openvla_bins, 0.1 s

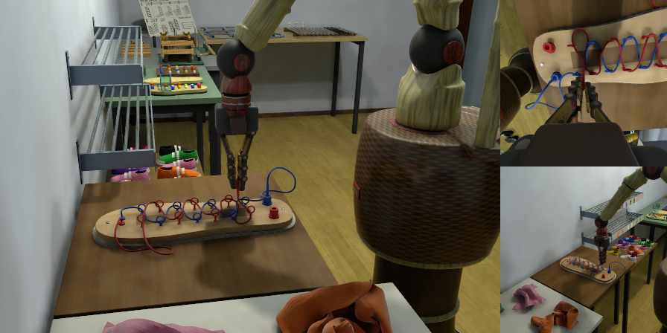R -30 32 1216, 0 93 37, -99 5 -12, 4. Camera 556, 1 -93 -37

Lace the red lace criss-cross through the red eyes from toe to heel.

125 128 141 128 127 128 0
